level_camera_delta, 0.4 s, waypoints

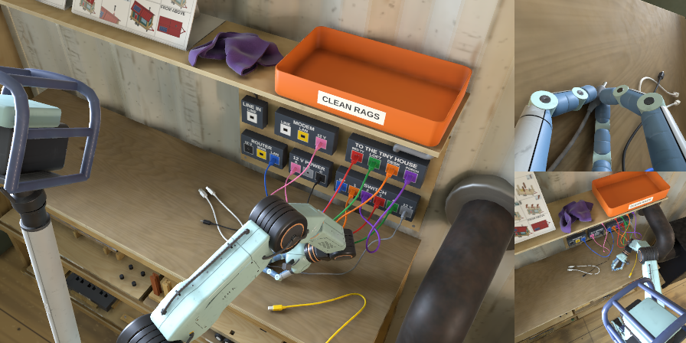R 22 1282 918, -83 55 13, -9 -36 93, 7, tips 0 -13 145, 7 4 143, -9 9 144. Base. Camera 1298, 0 70 72, 100 0 0

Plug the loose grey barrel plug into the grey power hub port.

R500496500500500500493t500502499i500500500m502494498 B500500500
